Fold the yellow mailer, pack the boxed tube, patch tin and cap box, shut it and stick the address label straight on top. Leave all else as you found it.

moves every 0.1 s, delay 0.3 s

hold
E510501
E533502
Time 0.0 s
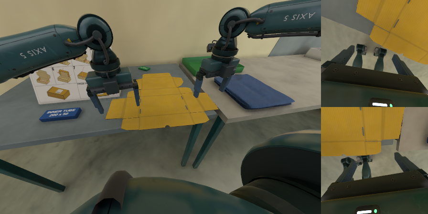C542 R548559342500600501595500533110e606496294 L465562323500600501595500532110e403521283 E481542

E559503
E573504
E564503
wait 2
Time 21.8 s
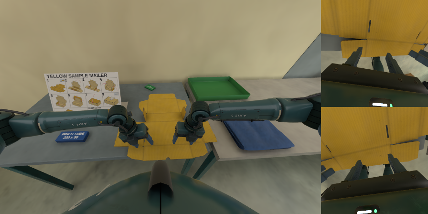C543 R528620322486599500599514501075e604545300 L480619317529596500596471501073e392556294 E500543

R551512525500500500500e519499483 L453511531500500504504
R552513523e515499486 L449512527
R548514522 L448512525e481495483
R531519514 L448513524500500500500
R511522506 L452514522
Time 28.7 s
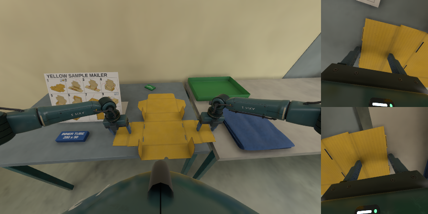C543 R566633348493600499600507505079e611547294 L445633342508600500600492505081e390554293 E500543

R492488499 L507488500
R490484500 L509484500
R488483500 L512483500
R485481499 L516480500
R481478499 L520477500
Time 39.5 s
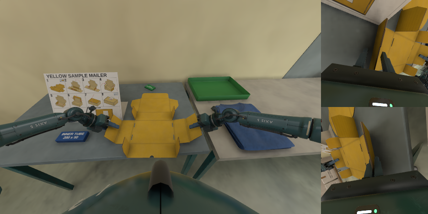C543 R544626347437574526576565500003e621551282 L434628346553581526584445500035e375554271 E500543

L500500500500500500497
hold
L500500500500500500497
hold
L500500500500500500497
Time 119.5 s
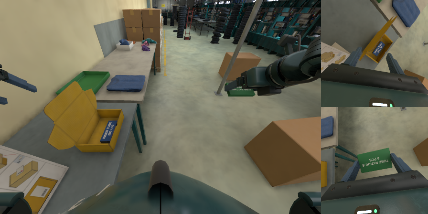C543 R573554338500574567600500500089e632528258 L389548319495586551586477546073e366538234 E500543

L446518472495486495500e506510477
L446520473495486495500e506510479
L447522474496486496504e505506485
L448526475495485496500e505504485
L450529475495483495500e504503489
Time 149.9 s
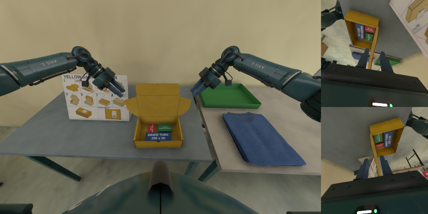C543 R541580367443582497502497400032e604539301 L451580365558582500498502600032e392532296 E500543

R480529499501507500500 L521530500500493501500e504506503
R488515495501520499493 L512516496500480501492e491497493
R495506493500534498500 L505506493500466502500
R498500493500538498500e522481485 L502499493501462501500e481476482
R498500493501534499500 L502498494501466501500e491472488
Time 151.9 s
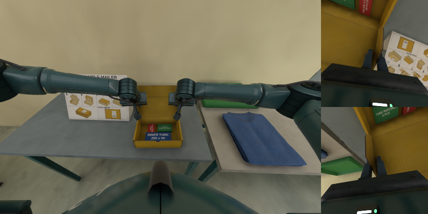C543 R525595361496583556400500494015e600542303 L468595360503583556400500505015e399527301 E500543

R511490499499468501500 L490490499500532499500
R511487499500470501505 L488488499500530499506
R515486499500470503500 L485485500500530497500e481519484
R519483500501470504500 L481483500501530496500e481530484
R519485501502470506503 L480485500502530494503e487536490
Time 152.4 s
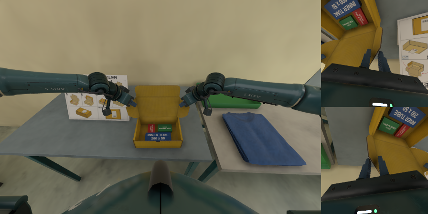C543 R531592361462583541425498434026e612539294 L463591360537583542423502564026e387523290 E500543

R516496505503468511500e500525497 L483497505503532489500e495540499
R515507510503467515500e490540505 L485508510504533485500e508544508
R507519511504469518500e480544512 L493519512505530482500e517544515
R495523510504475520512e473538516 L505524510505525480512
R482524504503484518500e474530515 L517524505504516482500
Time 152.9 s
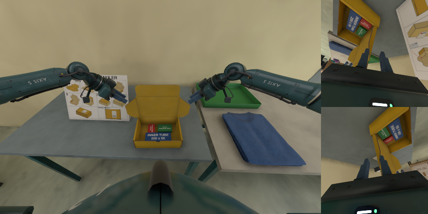C543 R539586362440577521464497407030e616543290 L454586361560577521462504592031e382537287 E500543

R473520500502493513518 L526519500503507487517
R469512495502498507500 L531511496502502493500
R468506493501500503496 L533505493501500497495
R468502493 L532502494
R469502495 L531502495
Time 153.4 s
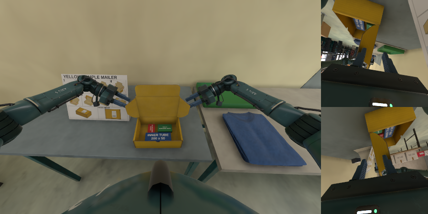C543 R535596365417555498501497400051e604561295 L457596364583555499499503600051e392555293 E500543

R473500498500500500492 L528500498500500500492
R478499501 L522500501
R484500504500501500492 L517500504499500500492
R490500507 L511500508
R495500507500500500492 L506500507500499500492
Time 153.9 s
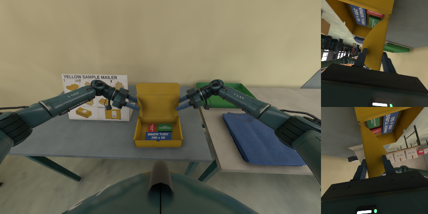C543 R520598363415553498501498400039e600564297 L473597362585553499500502600039e395558296 E500543

R498500504
R499500500500500500492 L500500501500500500492
hold
R500500500500500500493 L500500500500500500493
hold
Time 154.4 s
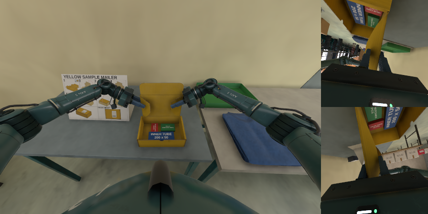C543 R515598365415553498501498400024e596564300 L478597364585553499499502600024e399558298 E500543

R500500500500500500495 L500500500500500500496
hold
R501500500500500500495 L500500500500500500497
hold
L500500500
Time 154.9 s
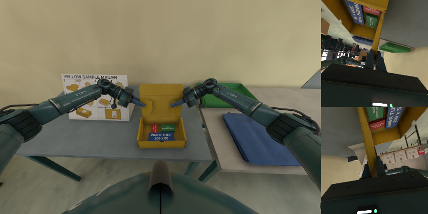C543 R515598365415553498501498400011e596564300 L478598365585553499499502600007e399559298 E500543

hold
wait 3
R507500499500500500510
R513500498500500500522
R516500497
R516500496501500500525
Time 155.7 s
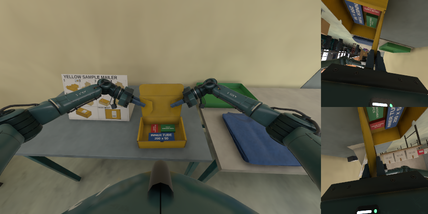C543 R515598365415553498501498400012e596564300 L478598364585553499500502600006e399559299 E500543

R519500495
R524499496500500500515
R533496498
R538489502500500499495
R531476513500499492500
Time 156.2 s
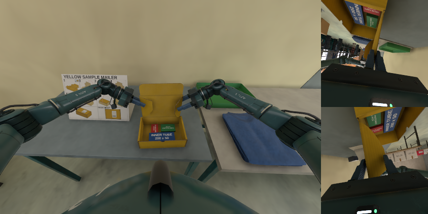C543 R526598363415553498501498400057e603564296 L478598365585553500499502600006e399559298 E500543

R518462526500499484491
R507455534501499479500
R500455534502500476500
R482464524505502471500
R463474513509504465500
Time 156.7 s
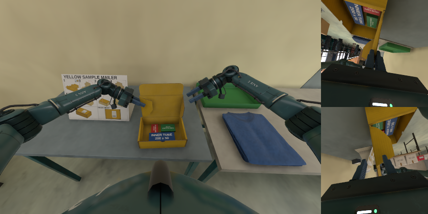C543 R539586370424565497502498400046e604556298 L478598365585553499499502600006e399559298 E500543

R450482505511504463500
R448485501512504465503
R452489497510503469500
R457492493508502475500
R466498486504501485500
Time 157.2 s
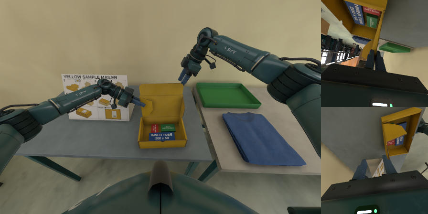C543 R523571379470595510500510401046e584533311 L478598365585553499499502600006e399559299 E500543

R474503478499500494505
R484509473494500499500e496499500
R489515471490500500507
R493524473487500501500
R495531478486500501500
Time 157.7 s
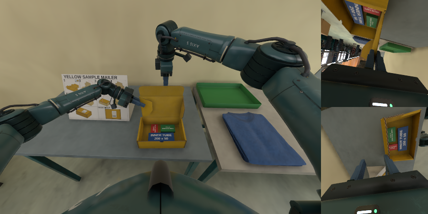C543 R505569371501599516502516401052e562522314 L478598364585553498501502600006e399559299 E500543

R497536487491500501500
R498536494
R498525498
R498511499499500501497
R499505499499500501500
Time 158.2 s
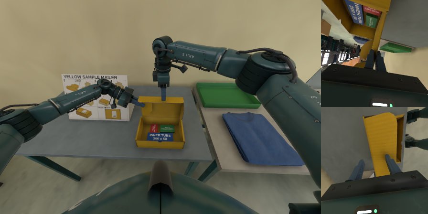C543 R504581362501600501502500400060e562528315 L478598364585553498501502600007e399559299 E500543

hold
R500503500
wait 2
L506500501499499500509
L509499500498500500525
L509499498497500500500
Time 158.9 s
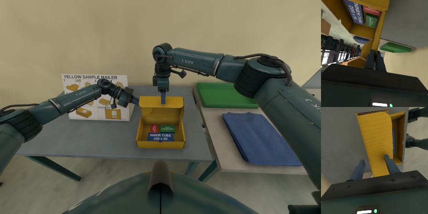C543 R503585362501600500502500400057e562530316 L478598364585553498501502600006e399559299 E500543

L502500498498500501531
L493501497
L483500497500500500523
L472497498
L465496498500500500517
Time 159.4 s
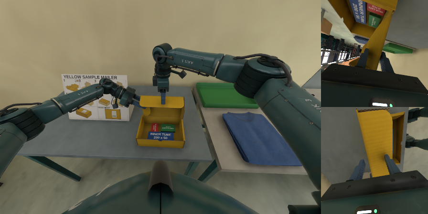C543 R503585361501600500502500400057e562530316 L480597364585553496502504600038e401558300 E500543

L467504492500500504500
L475514485501501508520
L485524478502501512500
L491530475503500514523e484493487
L496533473503500515500
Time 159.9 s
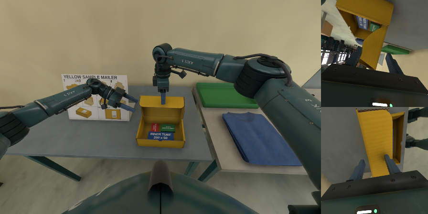C543 R503585361501600500502500400057e562531316 L465598360583556497501504600073e394557295 E500543

R500503498500500501491 L501533474502500514516
R500509488500502501500 L513532477501500512500
R500515477500503501490 L522529482500500510500
R500520471 L518525490500501506500
R500523472501501500500 L508522496
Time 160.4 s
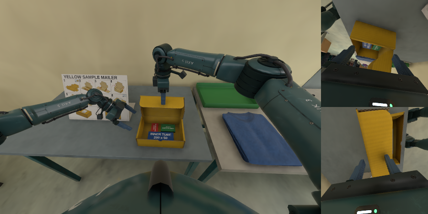C543 R503586360501600500501500400057e562531316 L463614347567574499501500600110e386555288 E500543

R500525474505501500500 L501514500
R501526476510501500500
R501527479515500500500
R502528481519500499500
R502529484523500499500
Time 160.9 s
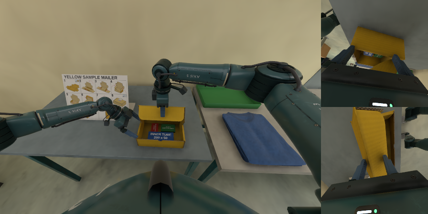C543 R503596345500600508498508400048e572534315 L469622344562578498502501600110e389557291 E500543

R502527487524500499500
R501518492515500500500
R500508497
R500502500500500500500
R500502501
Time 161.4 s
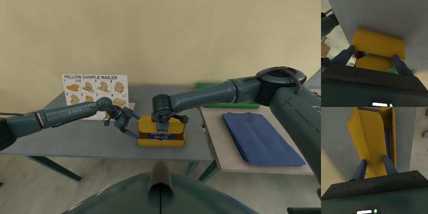C543 R503607337501591541498541409048e574536314 L469622344562578498502500600110e389557291 E500543

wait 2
R501510502508500500500 L499508500
R501518503516501499500 L499509500
R500522501519501499500
R499520498514501500514
R499515496495500500500
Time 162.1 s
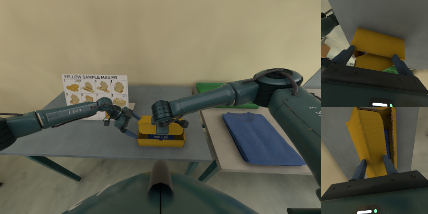C543 R503610336501587549498549413048e572539315 L469622344562578499502500600110e389558291 E500543

R499511493473500501527 L497504499
R500506491462500502500 L485487502
R499506488461500502513 L474468506499501501492
R498512488468500502500 L473459508
R498518491476500502500 L478465504499501500500
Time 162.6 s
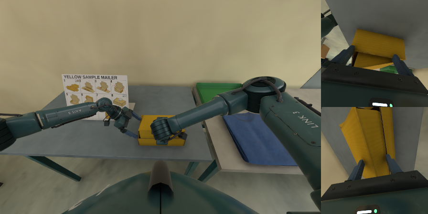C543 R503618333502591541497541409071e573542314 L468623344562578499502499600110e388557289 E500543

R499515495486500501500 L482472501499501500492
R500503498 L484474501
R500479498 L484475500500501500492e493486494
R500458498 L485476501
R500446498 L491485500500500500492
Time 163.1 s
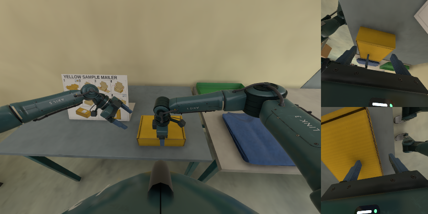C543 R502623329500600500496500400080e573547314 L456605346562579498503500600094e382549285 E500543

R500449498
R500467499 L500500500500500500492
hold
L500500500500500500492
R500501500
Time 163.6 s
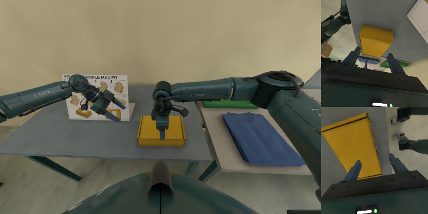C543 R502604329500600500496500400080e575537314 L451598346562579498503500600078e380546283 E500543

R501500500501498500500 L500500500502501501500
R507496501505487499500 L498497500511507504500
R515491503510476498500e516485495 L496493499522513508500
R526483504513471497500 L493486497528516511500
R536475505514470496500 L489481496528517513497
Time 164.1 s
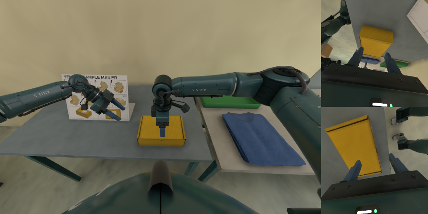C543 R503600328500600501497501400080e575536314 L451598346561579499504499600062e380546283 E500543

R545470506513471495500 L486475496526518514500
R549469507512473493500 L484472495525518516500
R550467507511476492500 L482468494524519517500
R549467506510477492500 L481465493523519519500
R550467506510478491500 L481464494521518520500
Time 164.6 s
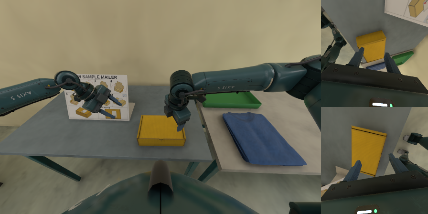C543 R520588331500597525549522416080e596524304 L446587344546586523539458582059e374540273 E500543

R550467507510478490500e541492457 L481464494520518521500
R550467507510478489500 L481465494519518522500
R549467507510478488500 L481467493518518524500
R549469506511477486500 L484470494516517525500
R547469507512476484500 L486473495515517526500
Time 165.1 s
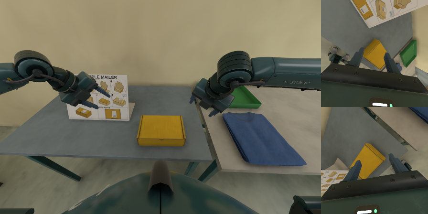C543 R544573334500591542579526445080e615520288 L437571341528586543574452547059e370536265 E500543

R540474506513476482500 L488478496513516527500
R531479504512478482500 L490482497512514527500
R518488502508486488500 L494490499507509517500
R507496502
R501500501 L499500501500500501500
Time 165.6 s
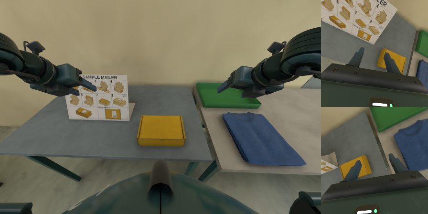C543 R568557338500579561599510487080e630525264 L429556338507578562598485509059e369533260 E500543

hold
hold
hold
hold
L500501500
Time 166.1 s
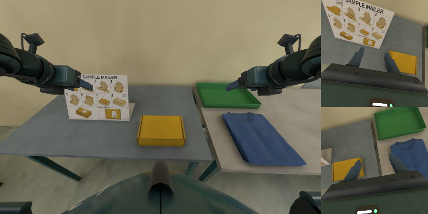C543 R573553338500574567600500500080e632528258 L428553338500574567600500500059e369532260 E500543

L500501499
L500501499
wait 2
B500501500
B501503500
B503507499
B505510499
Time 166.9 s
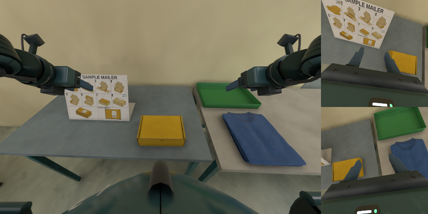C543 R573553338500574567600500500080e632528258 L428553338500574567600500500059e369533260 E500543

B506514499
B507517499
B508521498
B510523497
B511526497
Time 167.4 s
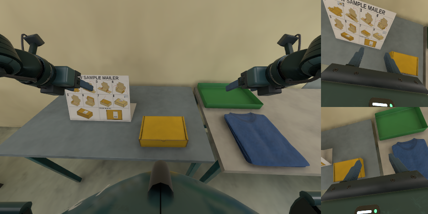C543 R573553338500574567600500500080e631528259 L428553338500574567600500500059e368533261 E500543

B512529497
B513532497
B514533497
B515535497
B515537497
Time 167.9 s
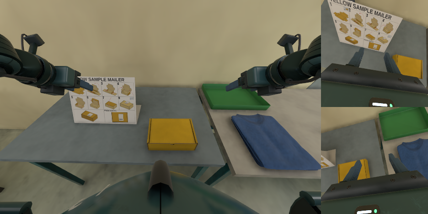C543 R573553338500574567600500500080e632528258 L428553338500574567600500500059e369533260 E500543

B516538496
B516539496
B517540496
B517541497
B517541496
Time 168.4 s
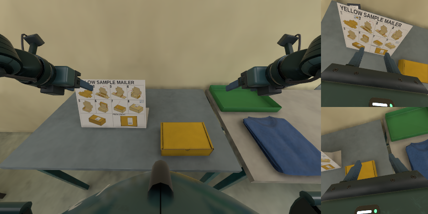C543 R573553338500574567600500500080e632528258 L428553338500574567600500500059e369533260 E500543

B517540496
R500500500 B517539496
B516538497
B515538497
B515537497
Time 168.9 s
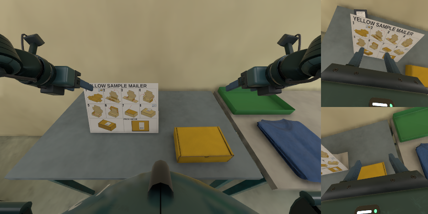C543 R573553338500574567600500500080e630528259 L428553338500574567600500500059e367533261 E500543

L500500500 B515535496
B514532497
B512530497
B511527498
B510525497
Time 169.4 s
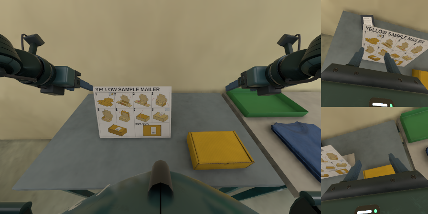C543 R573553338500574567600500500080e632528258 L428554338500574567600500500059e369533260 E500543

B509522498
B508519498
B507515499
B505512499
B503508499
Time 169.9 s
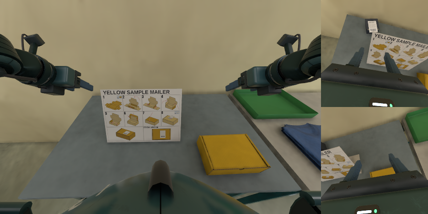C543 R573553338500574567600500500080e632528258 L428554338500574567600500500059e369533260 E500543

B502505499
hold
hold
hold
hold
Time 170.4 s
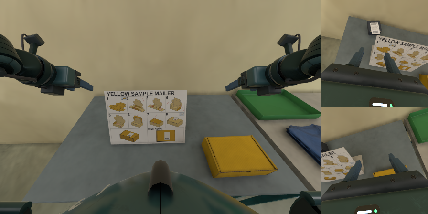C543 R573553338500574567600500500080e632528258 L428554338500574567600500500059e369533260 E500543

hold
L500500500502494488500
L499500500504488476500
L497503502504486471500
L497506505503487470495
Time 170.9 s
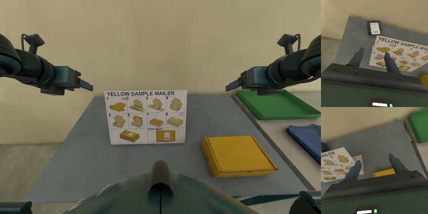C543 R573553338500574567600500500080e632528258 L428553338500574567600499501059e369533260 E500543

L496512510502487470500
L494519515501487469491
L493528522499488469500
L492535529498489469495
L491541533498491471500
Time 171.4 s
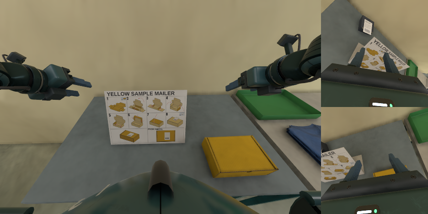C543 R573553338500574567600500500080e632528258 L427557341520565573582448523050e366536248 E500543

L491544535497492473495
L493544536496493475500
L495543536496495477496
L497541534496496479500
L497538532496496481500
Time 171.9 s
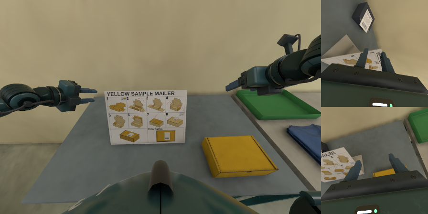C543 R573553338500574567600500500080e632528258 L422576356539553576540416538036e366539248 E500543

L498537532495497481500
L499540535494497479500
L502542538494497478500
L507542539494497479497
L509532530496498484500
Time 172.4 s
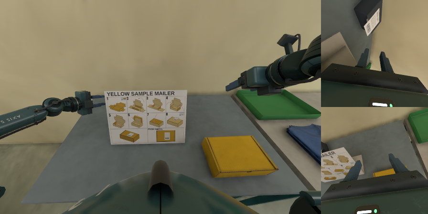C543 R573553338500574567600500500080e632528258 L419597374550543575504412547032e371550263 E500543

L507516515498499492500
hold
hold
hold
hold
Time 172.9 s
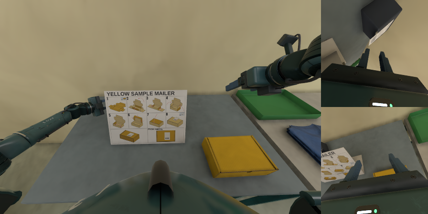C543 R573553338500574567600500500080e632528258 L422613388558534574480418554029e385571277 E500543

hold
hold
L500499500
L501499500
hold
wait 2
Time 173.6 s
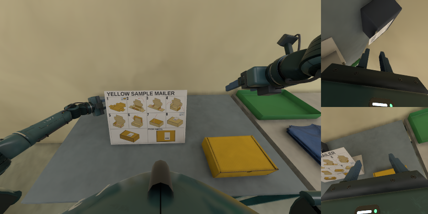C543 R573553338500574567600500500080e632528258 L422612388558534574480418554029e385571277 E500543

L506513508500501500500
L513524516500502500500
L516523519500502500500
L513513517
L512507515
L512506513
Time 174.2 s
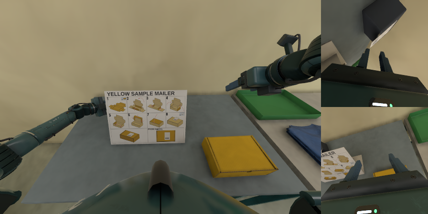C543 R573553338500574567600500500080e632528258 L425618393559534573481418554029e393576283 E500543

L508504509
L503502503
hold
L499500500500500500495
L500500500
